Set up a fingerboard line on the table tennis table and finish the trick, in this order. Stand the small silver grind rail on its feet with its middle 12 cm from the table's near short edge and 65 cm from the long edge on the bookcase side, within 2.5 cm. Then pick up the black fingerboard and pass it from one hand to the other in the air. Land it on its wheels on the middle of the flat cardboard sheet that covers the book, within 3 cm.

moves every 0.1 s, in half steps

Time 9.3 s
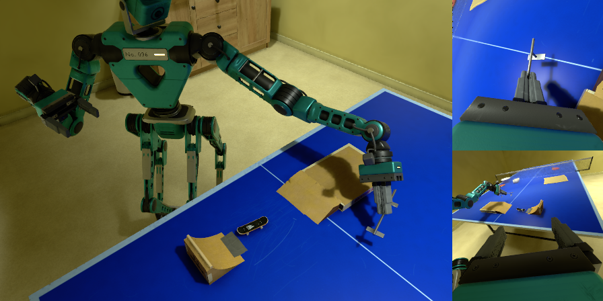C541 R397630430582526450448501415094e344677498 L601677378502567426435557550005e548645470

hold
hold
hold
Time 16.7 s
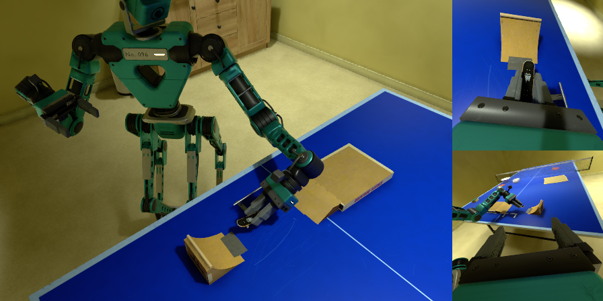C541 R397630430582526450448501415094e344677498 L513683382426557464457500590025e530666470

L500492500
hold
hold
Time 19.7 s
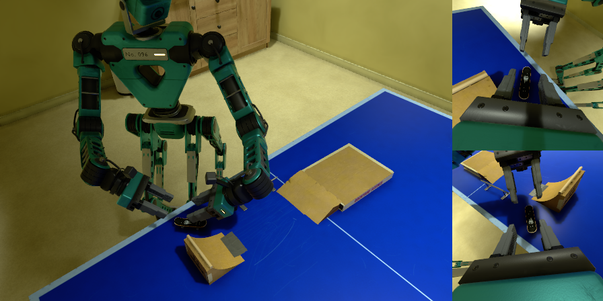C541 R457679390582556488485500401048e381661463 L473675386419558511514500599048e518657452

R516518491 L515442493e528464489
R510510492 L511462494e523472492
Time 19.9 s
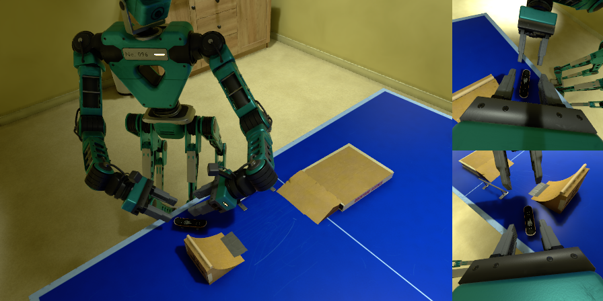C541 R459681389581557489486500401048e384659462 L475668385419558511514500599048e522653451

R505504496 L506482498e512486498
R504502499
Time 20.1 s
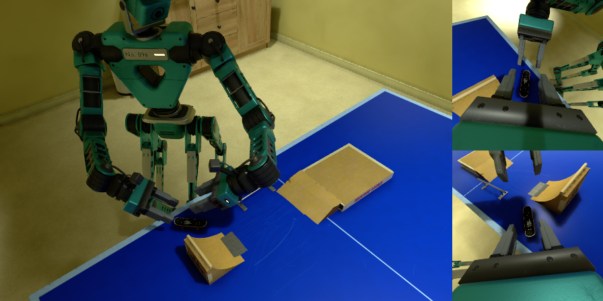C541 R459682389581557489486500401048e384659461 L476666385419558511514500599048e523651450

hold
hold
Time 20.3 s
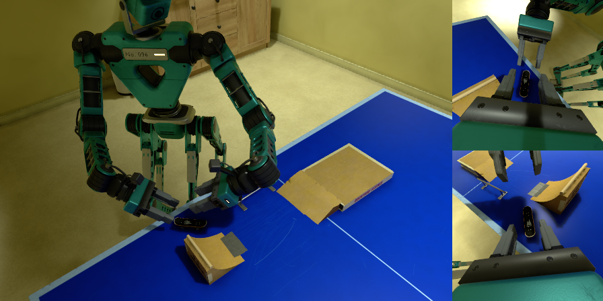C541 R460682389581557489486500401048e384659461 L476666385419557512514500599048e523651450

hold
R506514498
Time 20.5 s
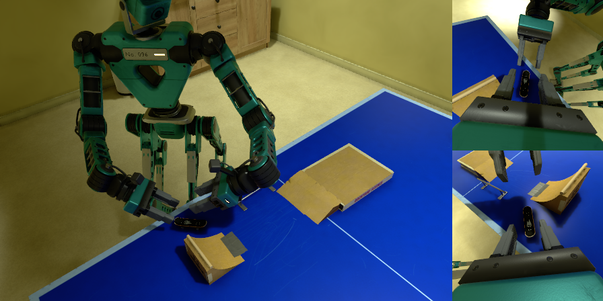C541 R460682389581557489486500401048e384659462 L476666385419557512514500599048e523652450

R514528497
R520536498 L500500500
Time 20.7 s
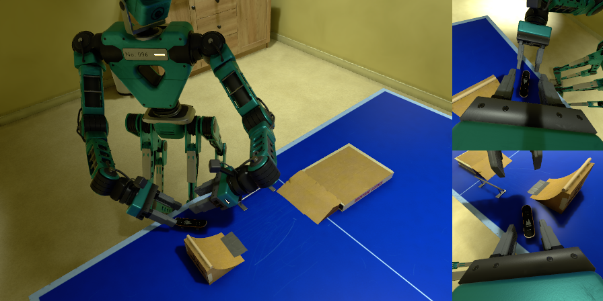C541 R462686388581557489486500401048e386658462 L476666385419557512514500599048e523652450

R520538498
R516530497
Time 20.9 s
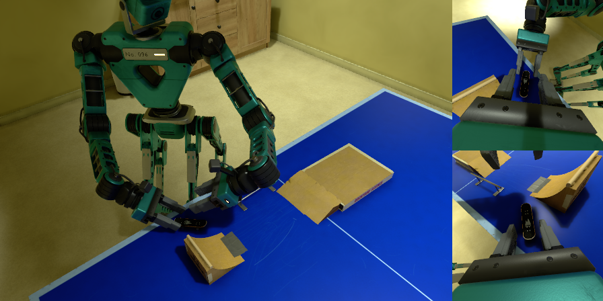C541 R463689388581557489486500401048e388658461 L476666385419557512514500599048e523652450

R509520497
R504510499
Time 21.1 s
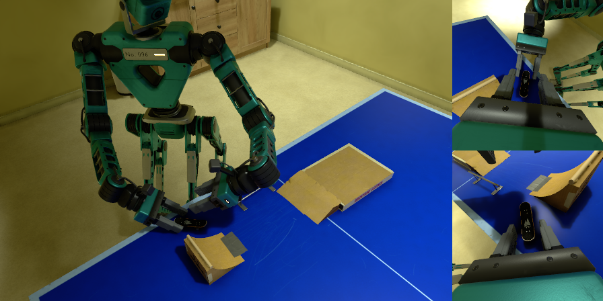C541 R465692388581557489486500401048e390657461 L476666385419557512514500599048e523652450

hold
hold
R500500500501500502475
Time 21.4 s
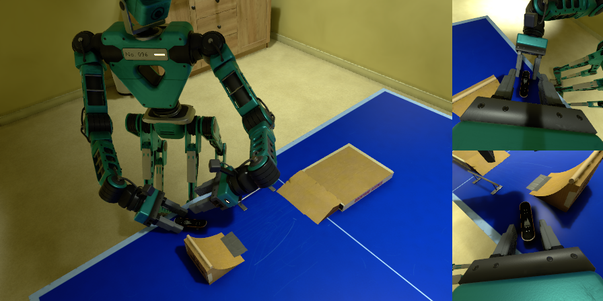C541 R465692388581557489486500401048e390657461 L476666385419557512514500599048e523652450

hold
hold
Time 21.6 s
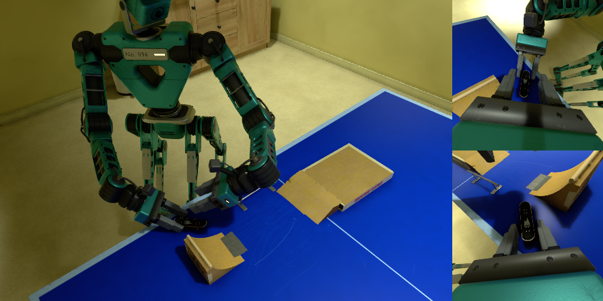C541 R465692388581558489486500401041e390657461 L476666385419557512514500599048e523652450

hold
hold
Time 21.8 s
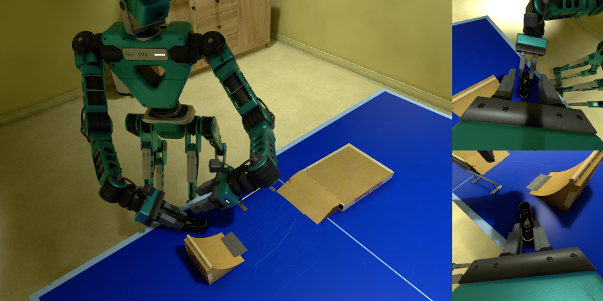C541 R465692388581558489486500401025e390657461 L476666385419557512514500599048e523652450

hold
R500496500
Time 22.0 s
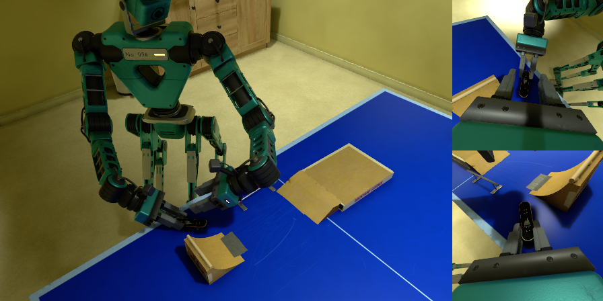C541 R465692388581558489486500401025e390657461 L476666385419557512514500599048e523652450

R500480500
R500460500
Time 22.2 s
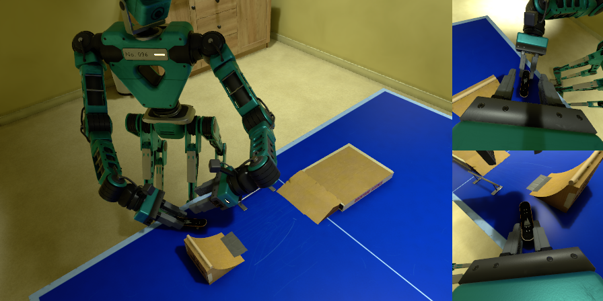C541 R465691388581558489486500401025e390657461 L476666385419557512514500599048e523652450

R497442499
R493434498
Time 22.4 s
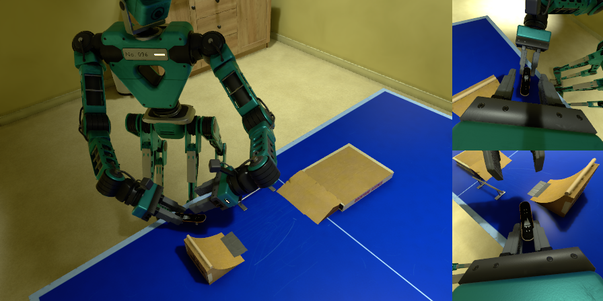C541 R464684387581558489486500401025e388656460 L476666385419557512514500599048e523652450

R493444498
R493460498
